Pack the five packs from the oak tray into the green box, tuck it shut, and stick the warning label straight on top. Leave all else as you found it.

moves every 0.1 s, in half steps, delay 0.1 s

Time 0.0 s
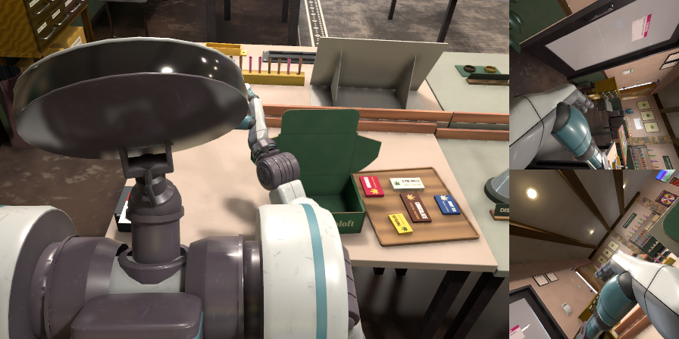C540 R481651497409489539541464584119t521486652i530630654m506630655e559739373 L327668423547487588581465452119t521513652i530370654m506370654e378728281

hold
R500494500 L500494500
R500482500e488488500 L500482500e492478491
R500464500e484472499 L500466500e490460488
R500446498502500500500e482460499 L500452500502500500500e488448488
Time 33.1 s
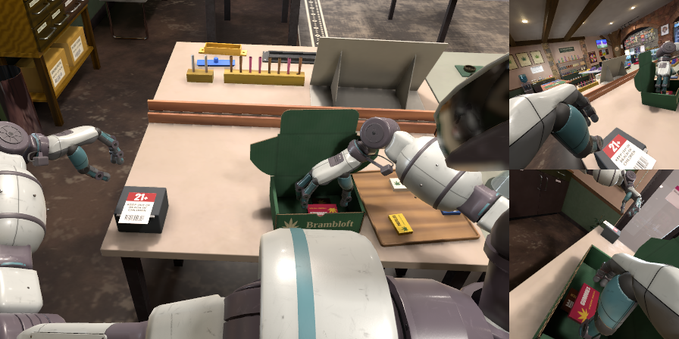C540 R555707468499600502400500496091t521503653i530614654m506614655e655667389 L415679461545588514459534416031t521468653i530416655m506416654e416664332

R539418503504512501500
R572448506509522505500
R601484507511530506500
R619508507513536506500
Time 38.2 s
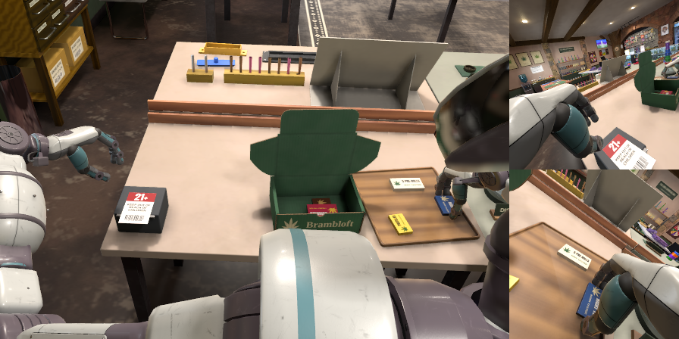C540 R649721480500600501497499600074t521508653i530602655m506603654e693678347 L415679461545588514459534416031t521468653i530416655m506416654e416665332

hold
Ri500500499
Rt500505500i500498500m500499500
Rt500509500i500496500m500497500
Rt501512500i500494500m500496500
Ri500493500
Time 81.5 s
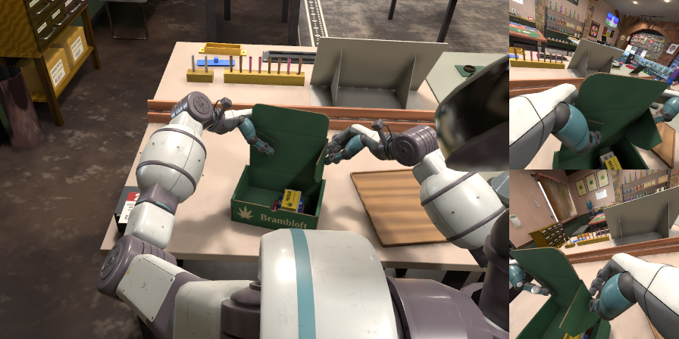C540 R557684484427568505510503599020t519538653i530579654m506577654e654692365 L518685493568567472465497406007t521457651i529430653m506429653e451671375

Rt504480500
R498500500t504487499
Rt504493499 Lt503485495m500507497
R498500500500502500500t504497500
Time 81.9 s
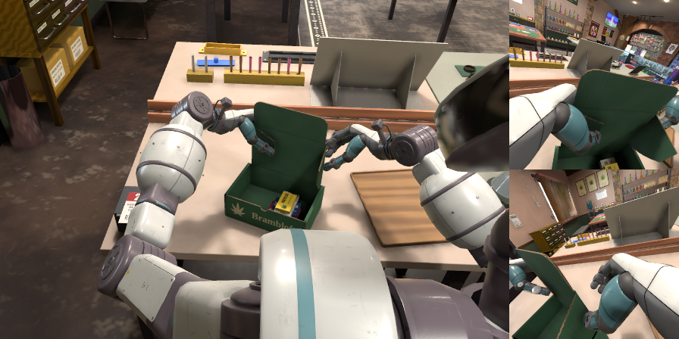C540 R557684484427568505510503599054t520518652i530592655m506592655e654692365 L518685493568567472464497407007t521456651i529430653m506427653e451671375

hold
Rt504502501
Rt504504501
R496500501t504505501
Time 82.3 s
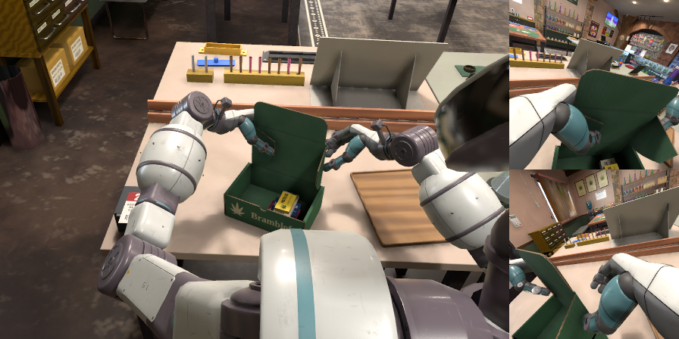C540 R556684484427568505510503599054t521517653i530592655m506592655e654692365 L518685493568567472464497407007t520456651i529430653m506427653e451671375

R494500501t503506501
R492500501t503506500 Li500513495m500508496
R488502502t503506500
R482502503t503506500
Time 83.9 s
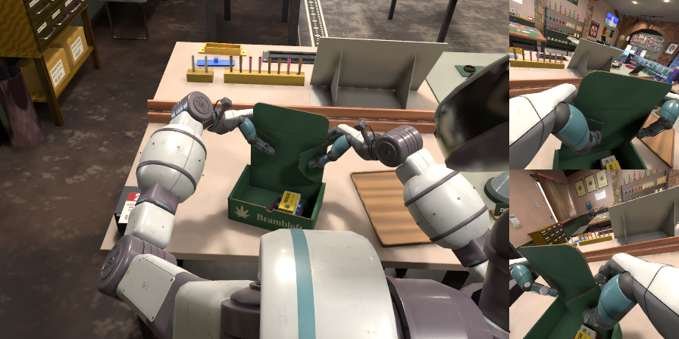C540 R548684484427568506511503599046t524526653i530592655m506592655e647693367 L518685493568567472464497407007t522457652i529430653m507429652e451671375

R498500500498502500500t498500500i500494500m500494500
R498500502i500494500
R500500502500502500500t499500500i500494500m500494500
R500502502500502500500i500494500m500494500
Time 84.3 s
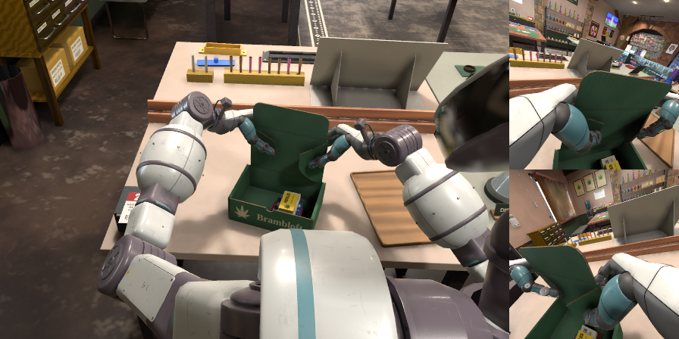C540 R548684485427568507512504599040t521525653i530585655m506586655e646693367 L518685493568567472464497407007t522457652i529430653m507429652e451671375

R500502502i500493500m500494500
R500500502500502500500i500493500m500494500 Li500512496m500508495
R500500502i500493500m500494500
R498500502500502500500i500493500m500494500
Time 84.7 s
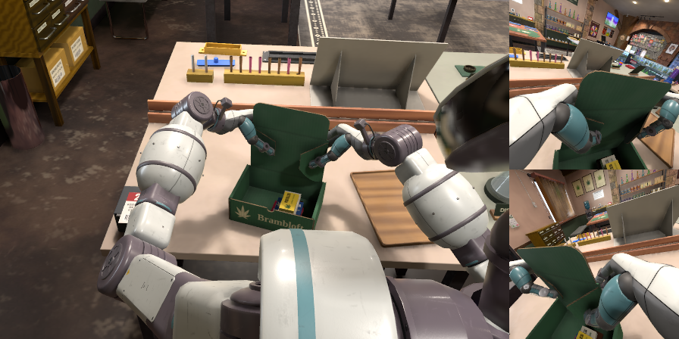C540 R548684485427568507513504599032t521525653i530576655m506578655e646693367 L518685493568567472465497407007t522457652i530430654m506429652e451671375

Ri500493500m500494500
R500500502500502500500i500493500m500494500
R500500502i500493499m500494499
R500500502500502500500i500494499m500494499
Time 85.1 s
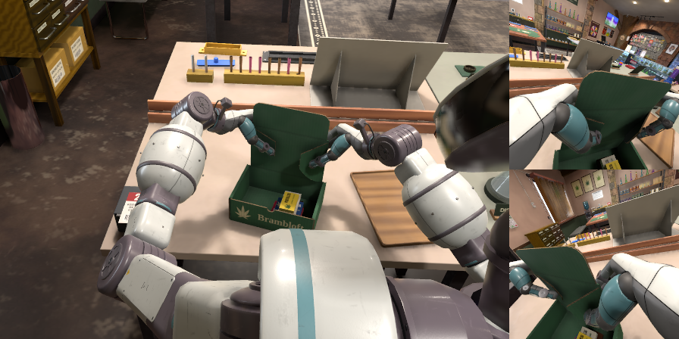C540 R548684485427568508514504599024t520525653i530568655m506570655e646693367 L518685493568567472465497407007t522457652i530430654m506429652e451671375

Rm500495500
R498500502498502500500t501505500i500499500m500501500
Rt502514498i499494498m500499499e502496502
R500500502500502500500t503522495i499489495m500497497
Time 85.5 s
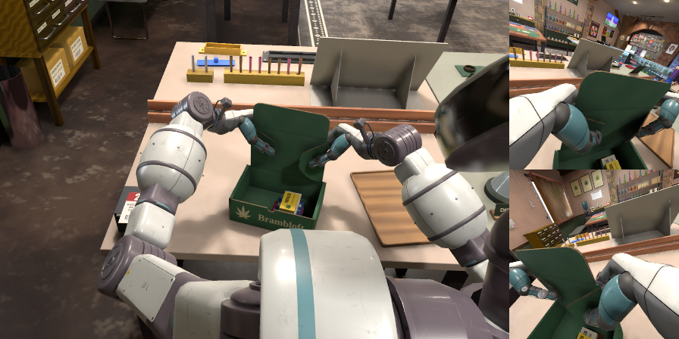C540 R548684485427568508515505599018t520528653i530565655m506568654e645693367 L518685493568567472465497407007t522457652i530430654m506429652e451671375

Rt503525494i499485493m500494497
Rt501518495 Lt502491497i499508497m500505498
Rt500516496i499485494m500495499 Lt502489497i499509497
R500498500t501516496i499483494m500495499 Lt502486496i499510496m500506497
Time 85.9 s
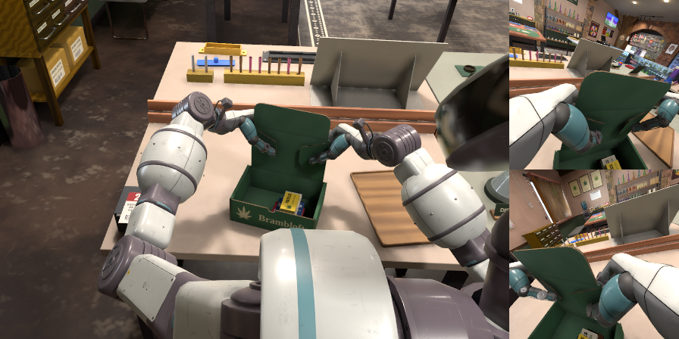C540 R548684486427568509516504599003t522538651i529562653m506562652e645693367 L518685493568567472464497407007t523458652i530430654m506430652e451671375

Rt501517496 Lt503484495i500512496
Rt501519495i501481492m501494498
Rt502519495i502483493m501495499 Lt502487497i500509497
Rt502520494i501483492 L498502502t500495499i499503499m500502499
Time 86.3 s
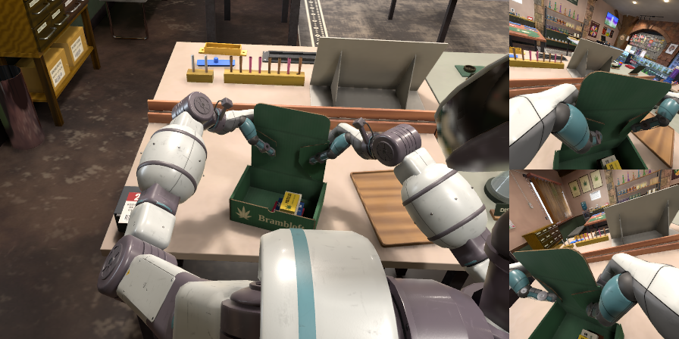C540 R548684486427567509516504599002t521537652i527560654m507560652e645693367 L518685492568567472464497407007t523458652i530431654m506430652e451671375

Rm500496498 L496502503t499500500i499499500m500499500
Rt501518495i501485494m500497498 Lt500500499
Rt499520494m500497498 L496502503t500500499i500499500m500499500
Rt499521494i497485493m500496498 L494502503500502500500t500501500i500499500m500498500
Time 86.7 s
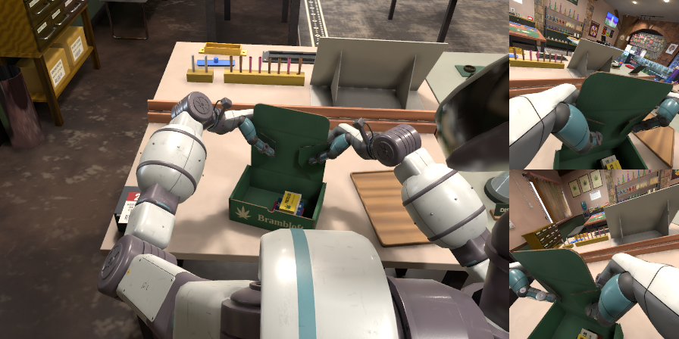C540 R548684486427568509516504599003t521537653i528560654m506560653e645693367 L518685493568567472464497407011t523460652i529429654m506429652e451671375

Ri500483493 L489500506500504500500i500498500m500498500
L483498509498506500500t499501500
L479498510498506502500
Ri497485493m500496497 L477500510498506502500
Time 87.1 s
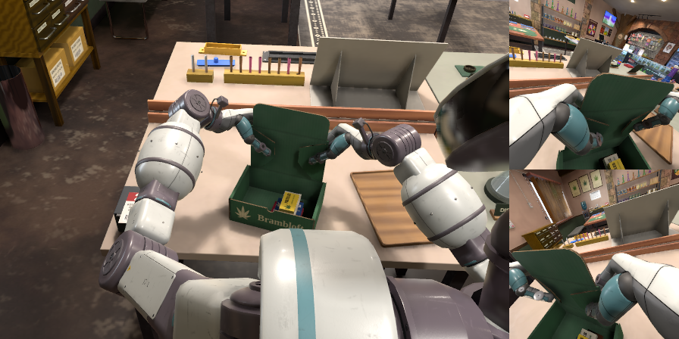C540 R548684486427568509516505599002t522536653i533559654m506559652e645693367 L515685494567567469461496408015t522463653i529428654m506427652e452669377

L475498510498506500500
L479498510498506500500t500498499
L485500507
L492500503500502500500t500497499
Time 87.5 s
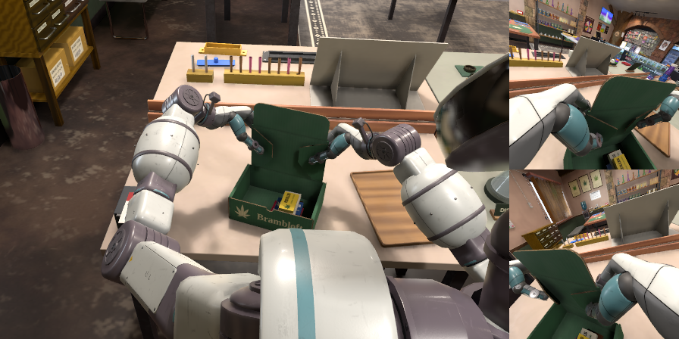C540 R548684486427568509516504599002t522537653i530560654m506559652e645693367 L511685496566567466458495409015t522463652i529427654m506427652e453666380

L496500501500502500500
hold
L498500502t500497499i500501499
Rt498521493m501495497 Lt500496499
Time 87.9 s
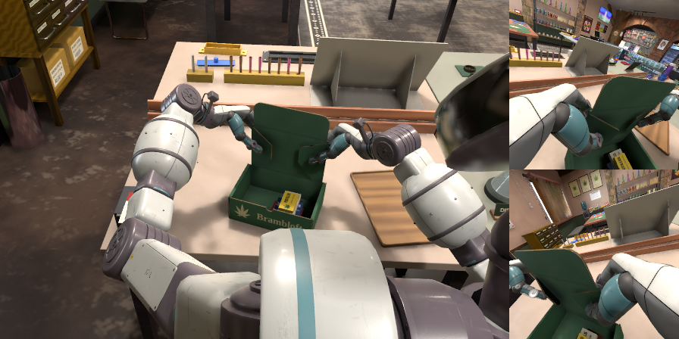C540 R548684486427568509516504599002t521537653i530560654m506559652e645693367 L510685496565567465457495410015t522462652i529427654m506426652e453666381

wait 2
Lt499502501i500498501m500499503
R502500500500498500500 L500500500m500500502
R504500501 L502500500500498500500t499502501m500502502
R505500503500496500500 L504500497500496500500m500505500
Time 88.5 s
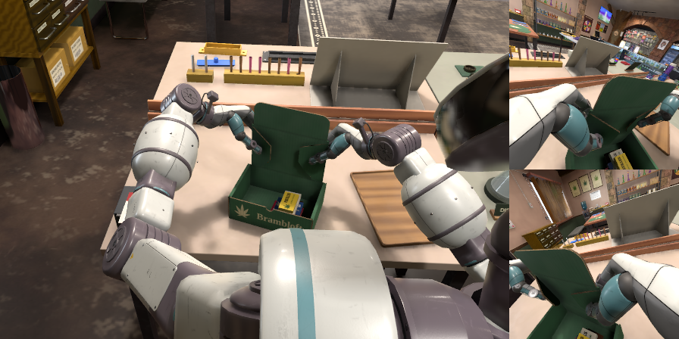C540 R548684486427568509516504599002t521537653i530560654m506559652e646693367 L510685496565567465458495410019t522465653i530425655m506426655e453666381

R507500505500494500500 L506502497500496500500m500505500
R511500506500492500500 L510502496500494500500t500493499i500503499m500501499
R516500509500490500500 L513502496500490500500t501483496i500509497m500502498
R520500511500488500500 L515502493500488500500t502475493i500514495m500505497
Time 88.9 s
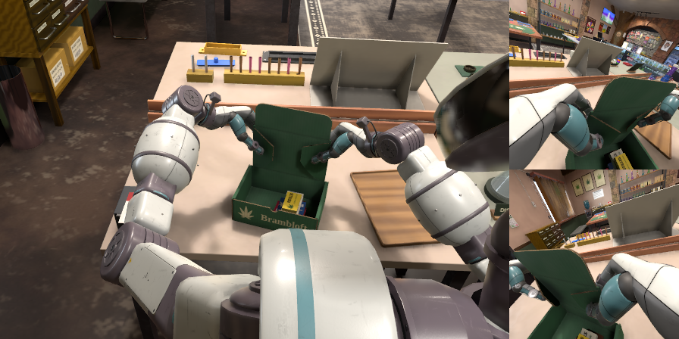C540 R550684487426567505511504599002t521537653i530560654m506559652e648691368 L512685495567567468462495408013t522461653i530428654m506428654e452668378

R524502512500484500500 L519500491500486500500t501478493i500512496m500507497
R529500515500482500500t497520494 L520498488500484500500i500511496m500507497
R533500516500482500500 L524500488500482500500t499488496i500510497
R533500516500482500500 L526500487500480500500t499491497i499508497m501505498e480516467
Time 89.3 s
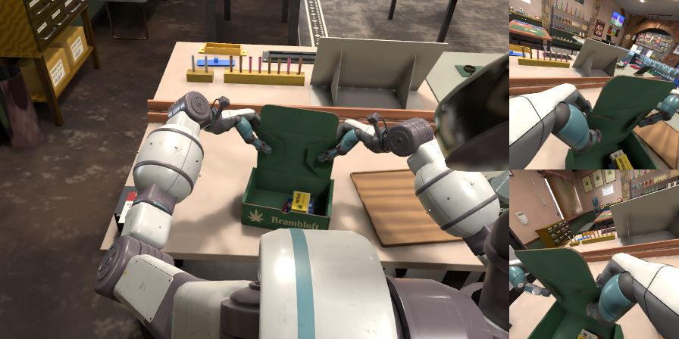C540 R555684489426567497500505600002t521537653i530560654m506559652e653687371 L516685493570568476472495404003t523455652i530432653m506431653e450672372

R533502516500480500500 L526500485500480500500t499488496i499509497m501505498e482516469
R531502517500480500500 L525500483500482500500t500485495i499510496m501506498e487516470
R529502515500482500500 L524500486500484500500t500484494i500511496
R527500514500484500500 L522500488500486500500t500483494i500512495m500507497
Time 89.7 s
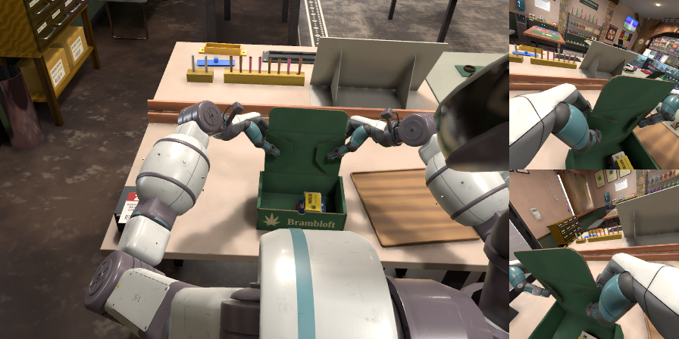C540 R561684492427567488487505599002t521537653i530560654m506559652e656682375 L522685491572568485485495401002t523455652i529432653m506432653e447675366

R522500512500486500500 L519500491500488498500t499485495i500511496
R520500509500488500500 L515500491500490498500t499484495i500512496
R516500507i499485494m501494497 L509500494500492500500t500482494
R511500504500494500500 L505500495500494500500t499484495i500511496m500506498
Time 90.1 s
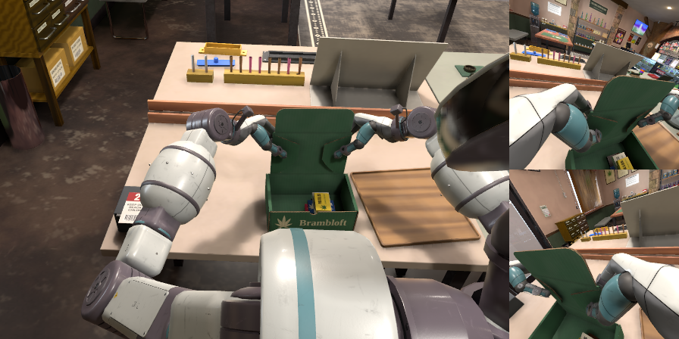C540 R564684493428567482480505598002t521537653i529560654m506559652e657679377 L525685489574567491492495400002t523455652i530433653m506432653e446678363

L502500498t499482493i499512495m500507497
hold
L498500500t499481493i499514495m501508497
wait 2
R503502495504502499500t498529489i499480490m500491494 L499500496502500502500t500472489i499518492m501510495
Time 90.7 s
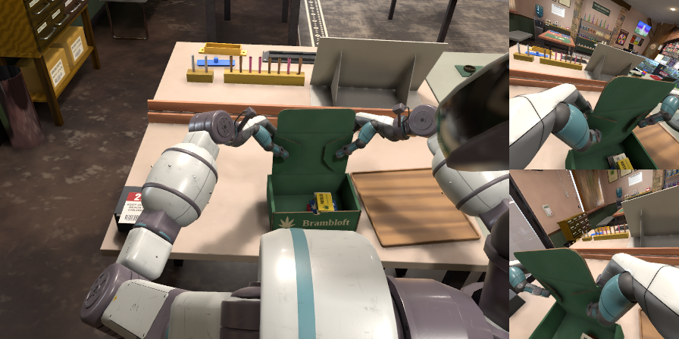C540 R564684493428567481478505597002t521537653i529560654m507559652e657679378 L526685489574567492494495400002t523456652i530433654m506433654e446678363

R505502491510502498500t498531489i499479490m500490494 L499502492504500501500t501470487i499520490m500511494
R504502479518504499500t498533488m500488494 L499502484510502500500t501469487i500521490m500512494
R503502471524504500500t498533488 L498504478518502501500
R504506465531502501500 L497510472524502500500
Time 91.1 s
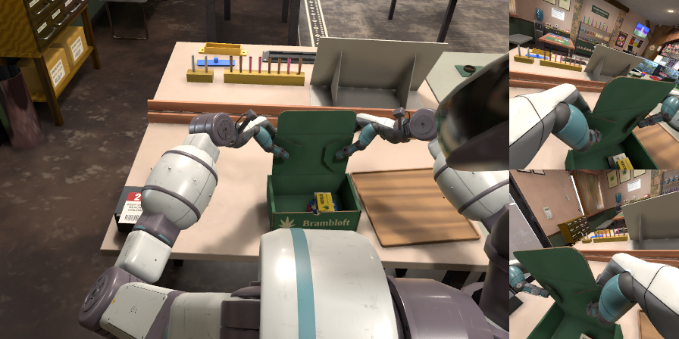C540 R565684491428569488481497598001t521538653i530560654m507559652e660683372 L526685487574567495493500400001t521456652i525434653m505434654e445680358

R504508465535498500500 L496514468526500499500
R504512465536496498500 L498518466524500498500
R504516465536496496500 L496522468522500496500
R504520467537496493500 L497528470517500493500
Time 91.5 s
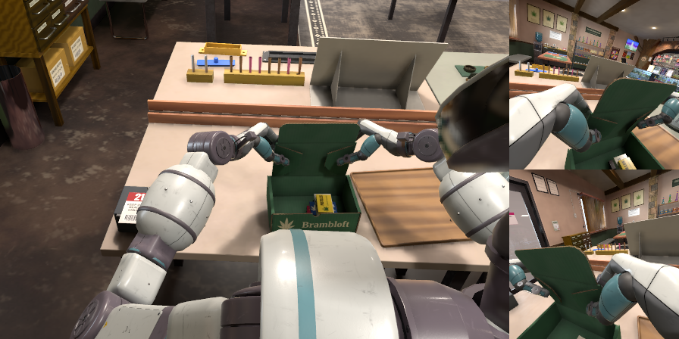C540 R565684485429570504480474594001t521537653i530560654m504558652e664690361 L527686481574567508493519402001t521456652i525434653m505433654e443685347

R502524467535496494500m503488492 L495534472510500490500
R503526471533496492500e524518453 L496538476504500489500
R502528475529498491500e524514461 L497540480498500488500t505466486i503518492m502512495
R501524484521498490500e518508473 L496536487494500491500
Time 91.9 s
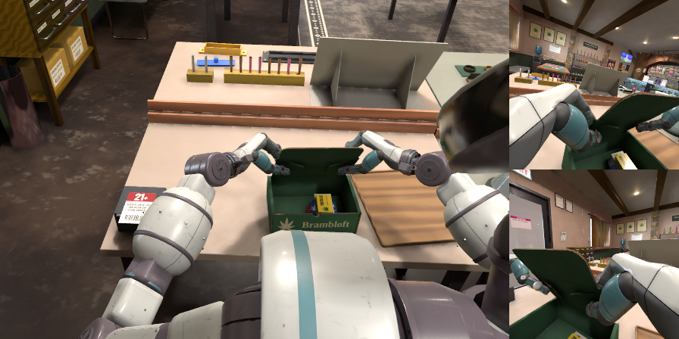C540 R565687479431570520477452585001t521537653i530560654m507559653e667694351 L527688475578561514495529404004t520458653i526437652m505431654e443690338

R501520492511500492500e509504484 L497532494493500493500
R502514502505500495500e505500493 L498524500491502495500
Re504500497
R503512506
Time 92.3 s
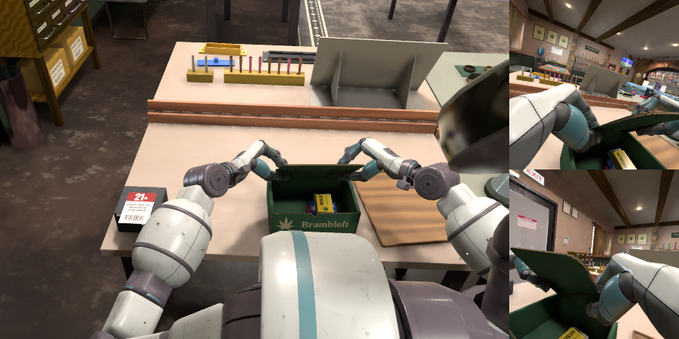C540 R565688476433570526476446581002t521537653i530559654m507559652e668695349 L526690474580558515497529404005t520458653i527437653m507427655e444691336

hold
L498520502492504499500
Rt497534487i498481490m500486491
hold
R503510506t498518495i499490496m500493496
R503508506t500499500i499500500m501500500
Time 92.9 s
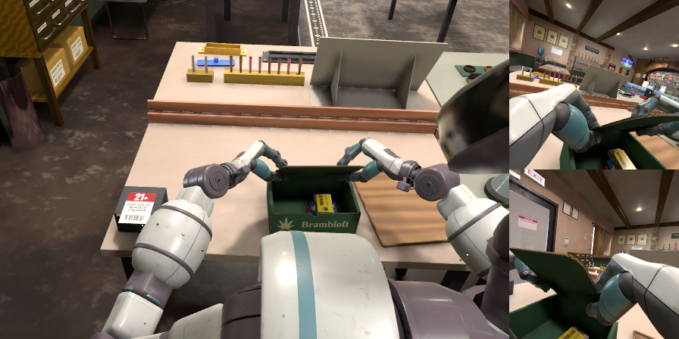C540 R565688476433570526476446581002t521537653i531559654m507558652e668695349 L526690473580557515497529404005t520458653i527437653m507427655e444691336

R505506503m500501500
Ri499501500m500501500
R504504501500500500500t499500499i500501500
R502500502i500502501m500501500
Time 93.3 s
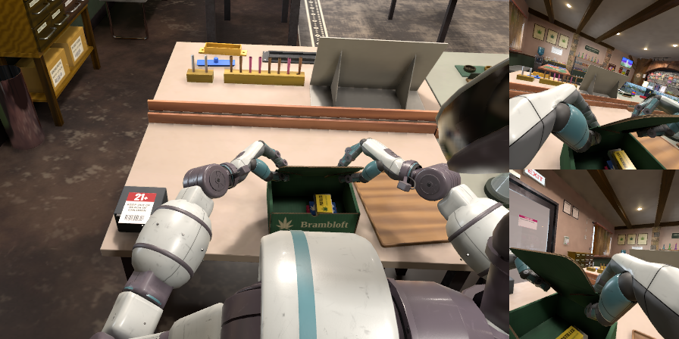C540 R566689476434570526475447581006t522534654i530560654m507560653e669695349 L526691474580557515497529404005t519458653i527437653m507427656e443691336

R502500500t499497499i500507500m501505500
R502498502500500500500t499496500i500513499m500514501
R508498501t499494499i500525497m499518501
R518498501t500493500i500521500m499517501
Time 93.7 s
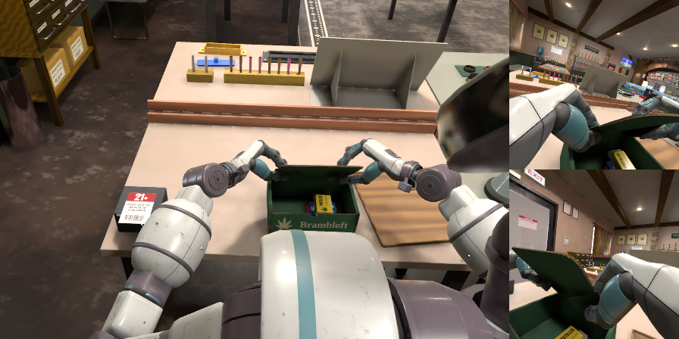C540 R566688476433570527476446581020t521528653i530568653m508569653e669695348 L526690474581557515497529404005t519458653i527437653m507427656e443691336

R534496498t500491500i500516502m499515501
R551490499497500496500t500489500i500509502m499513501
R553472501495502495500t500489500i500508501m499512501
R542446507492506491500t501496500
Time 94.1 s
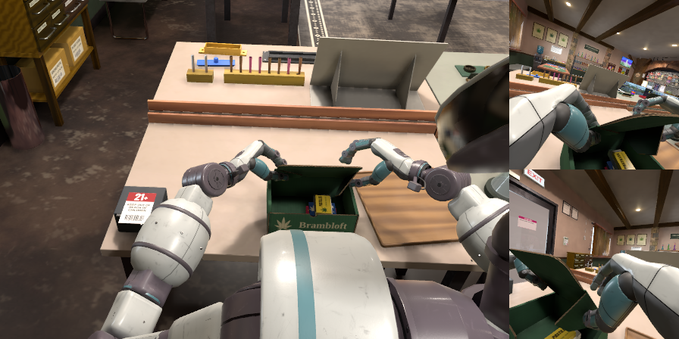C540 R574686475435571526475447581052t521516653i530590655m506589655e676691347 L526690474581557514497528404005t519458653i527437653m507427656e443691336

R518426511492508489500t501502500m500504500
R497418509492510489500t501505500
R471430499492510489500t500505500
R445450485494508491500t500504500
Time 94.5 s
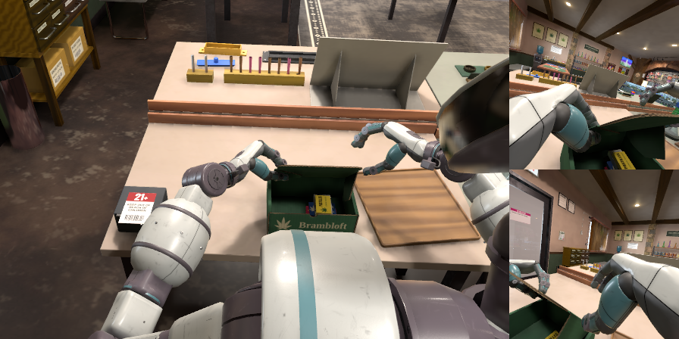C540 R578672476441576526477453585057t522516653i530594655m506594655e675689353 L526690474581557514497528404005t519458653i527437653m507427656e443691336

R423466477497506492500t500503500
R416476472499504494500t500503500
R418476472499504494500
R418478472499504494500
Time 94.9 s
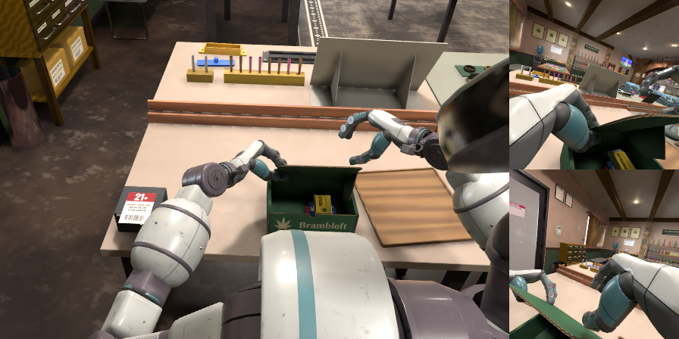C540 R563664471446579527478456587053t522520653i530594655m506595655e663692359 L526690474581557514497528404005t519458653i527437653m507427656e443691336

R418476474499504494500
R421478475499504496500
R435482479499504496500
R457490485
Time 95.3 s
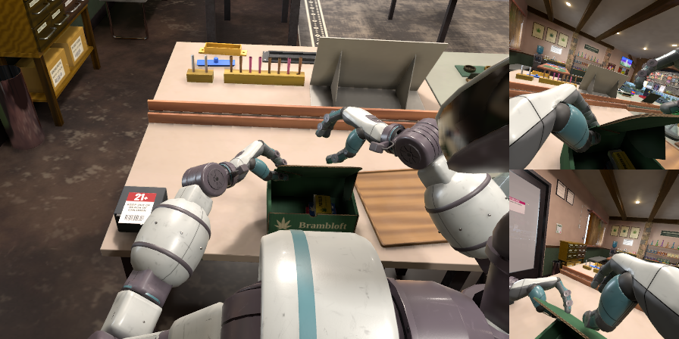C540 R548659465449581528480457588053t522521653i530594655m506595655e650694363 L526690474581557514497528404005t519458653i527437653m507427656e443691336

R477494494
R490500500
hold
hold
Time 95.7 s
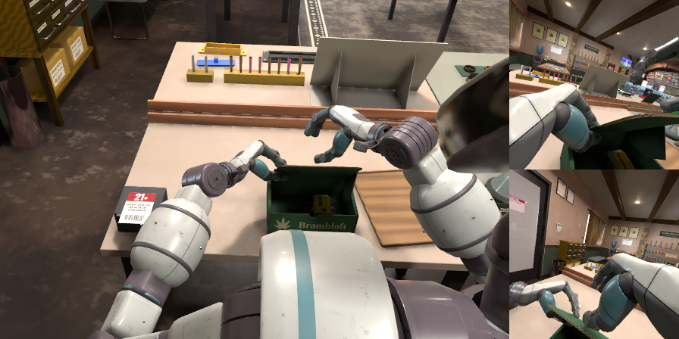C540 R543658463450582528480457588053t522521653i530594655m506595655e647694364 L526690474581557514497528404005t519458653i527437653m507427656e443691336

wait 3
R499504506
R497506507
hold
R499502504
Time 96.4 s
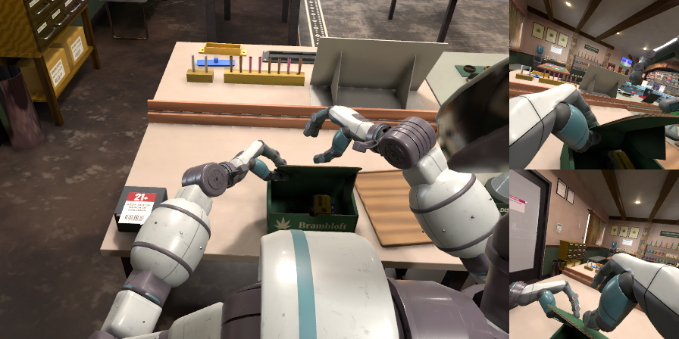C540 R543659463450582528480457588053t522521653i530594655m506595655e647694364 L526690474581557514497528404005t519458653i527437653m507427656e443691336

hold
R501502504
R496506501500502498500
R489508494500506498500
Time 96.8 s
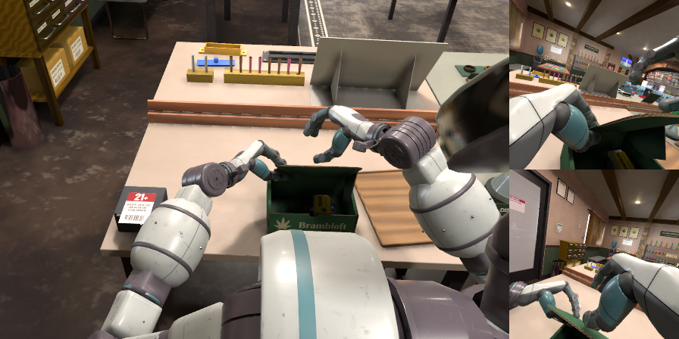C540 R543659463450582529480457588053t522521653i530594655m506595655e647694364 L526690474581557514497528404005t519458653i527437653m507427656e443691336

R483512483500508500500
R479522473500510500500
R484534468500508500500
R488542468
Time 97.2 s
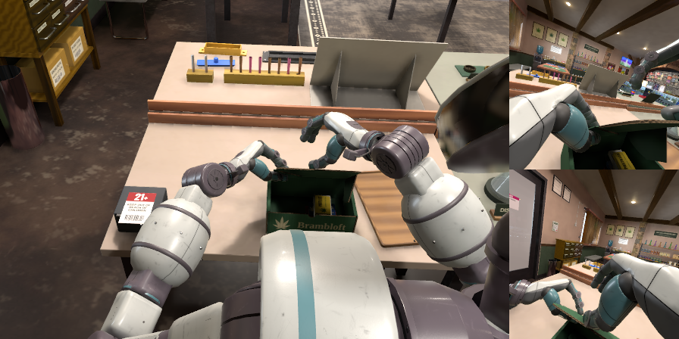C540 R539662458452582532485457589051t522523653i530594655m506595655e642699360 L526691474581557514496528404005t518458653i526437652m508427656e443691336

R497550470e510524456 Lm499519492
R500554478504500501500e518522450 L502516502496500501500
R502558486510500500500e521524444
R503564493514500502500t497494501e520526438 L502516500496502501500
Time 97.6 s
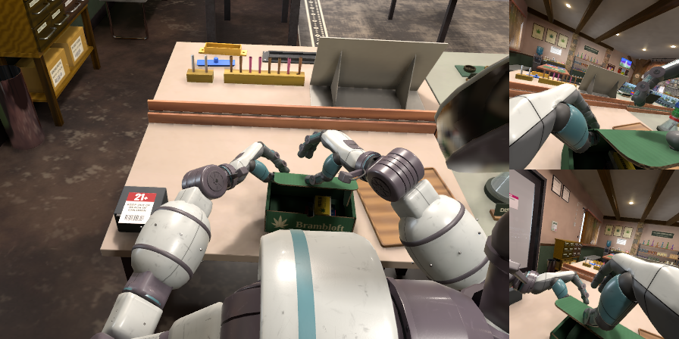C540 R539671453452581535486454588048t524526653i530594655m506595655e644703350 L526691474581556515497530405005t516458653i526438652m507426657e444692335

R507564503517500503500t496493501 L502516498498502502500t511465485i502515493
R511564514521500504500 L501518496500500502500
R511554518523500504500t495494501 L501518496500500502500
R509542517521500502500t495495500 L501518496498502502500
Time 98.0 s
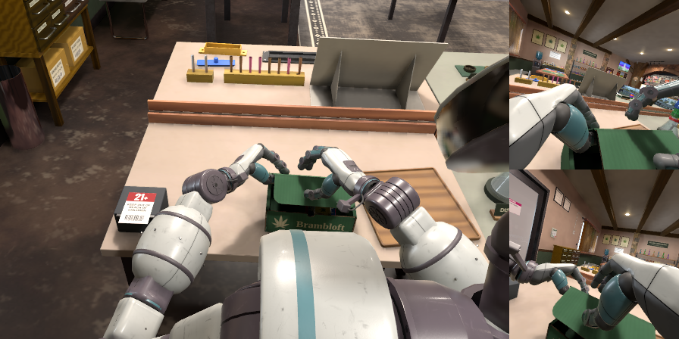C540 R540681455450574545488443581052t524522654i530594655m506595655e647708339 L526692473581555518497535406006t516458653i526438652m507426657e445694333

R506526513514500502500t495496500
R504516511508500501500t495497500
R504510510t495499500
Lt512465486i503515493m500520491
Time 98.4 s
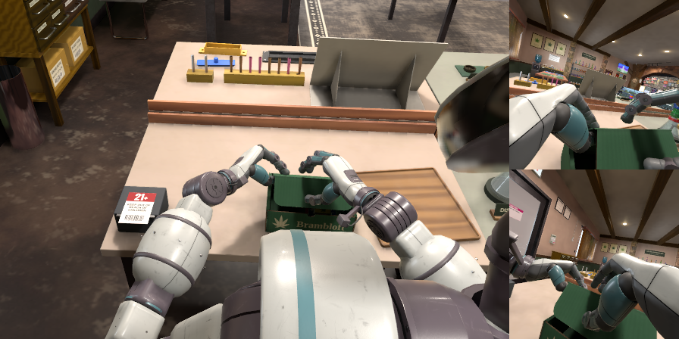C540 R541684457449571549488438577056t521518654i530594655m506595655e647709335 L526692473581555519497537407005t516458653i526437652m507426657e445694333

Rt496501499
Rt497502499
Rt497502499
R501504506502500500500t498503499
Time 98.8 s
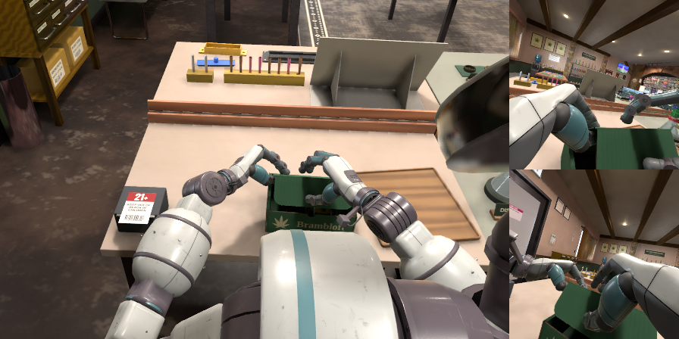C540 R541684457449571549488438577055t520519653i530594655m506595655e647709335 L526692473581555519497537407005t517457653i527437653m507426657e445694333

R501510508506504499500 L502518498494500501500t511470489i502512495m500518492
R502520510508508501500t498503500 Lt510473491i502510496m499517493
R500528510508510501500t499503500 L501522494500502502500t510475491i502509496m499516493
R499532508506508501500 L501524492504502501500t510477492i501508496
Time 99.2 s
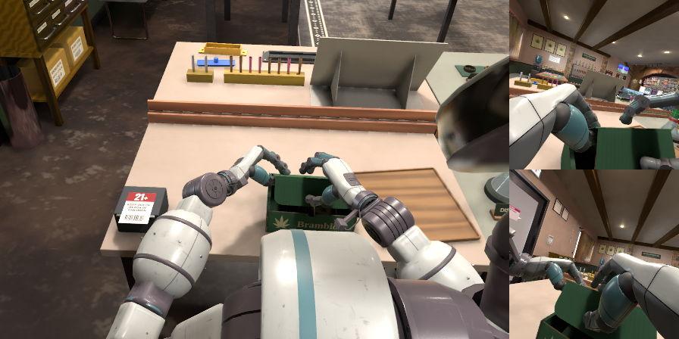C540 R541687458451568554492435575052t520521653i530594655m506595655e643712330 L526693472581554520497539408006t518457653i529437653m506425657e446694332

R499534506t500502500 L500530490508502501500m500516493
R501530504504502499500 L503530491508500501500t510478493i500507497e511512480
R501526504 L503530491510500500500t510479493i499506497e515516479
R500522502t501502500 L501532492510500500500e521518480
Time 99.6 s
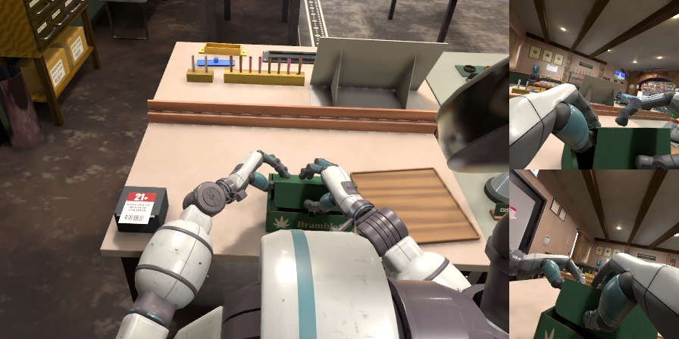C540 R541692458452567557493433574052t520522653i530594655m506595655e640713326 L526695471582551526497549413006t518458653i530437652m507425657e449698327

R501516494498502498500 L501530494508500499500i499506498e523520482
R503508485495504497500 L501528496504500499500t510480494
R504504479493504495500
R505502481495504493500t500501500 L502522500496502501500
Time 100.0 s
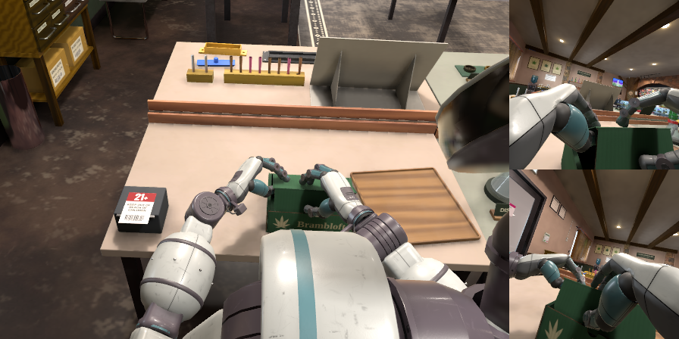C540 R542694455455570556493435576051t521523653i530594655m506595655e639715323 L526697470582548531498557418006t519458653i529437653m507425657e454702324

R502500487495504495500t500499500
R501502494
Re505498503
Rm500499499
